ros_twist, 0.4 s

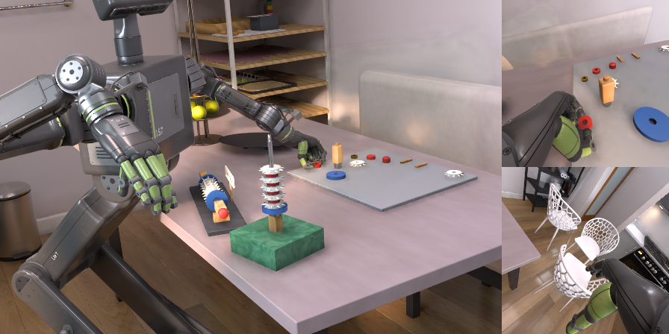R 298 -462 268, 0 0 -100, 94 -35 0, 96, tips 15 -12 123, 21 106 124, 4 106 125, -13 107 122, -28 104 102. L 329 487 6, 38 -19 -90, -44 -90 1, 12, tips 17 -27 106, 18 -65 108, 7 -44 72, -10 -40 64, -21 -39 58. Base. Camera 816 -1284 604, -35 89 -30, 93 35 -8

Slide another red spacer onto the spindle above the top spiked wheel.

right_twist: {linear: {x: 0.000, y: 0.000, z: 0.000}, angular: {x: 0.00, y: 0.00, z: 0.00}}
right_gripper: {position: 0.096}
right_thumb: {thumb_x: 0.000, thumb_y: 0.000, thumb_z: 0.000}
right_index: {index_x: 0.000, index_y: 0.000, index_z: 0.000}
right_middle: {middle_x: 0.000, middle_y: 0.000, middle_z: 0.000}
right_ring: {ring_x: 0.000, ring_y: 0.000, ring_z: 0.000}
right_little: {little_x: 0.000, little_y: 0.000, little_z: 0.000}
left_twist: {linear: {x: 0.001, y: -0.001, z: 0.013}, angular: {x: 0.00, y: 0.00, z: 0.00}}
left_gripper: {position: 0.010}
left_thumb: {thumb_x: 0.000, thumb_y: 0.000, thumb_z: 0.000}
left_index: {index_x: 0.000, index_y: 0.003, index_z: 0.000}
left_middle: {middle_x: 0.000, middle_y: 0.000, middle_z: -0.010}
left_ring: {ring_x: -0.001, ring_y: -0.001, ring_z: -0.006}
left_little: {little_x: -0.001, little_y: -0.001, little_z: -0.003}
cmd_vel: {linear: {x: 0.000, y: 0.000}, angular: {z: 0.000}}
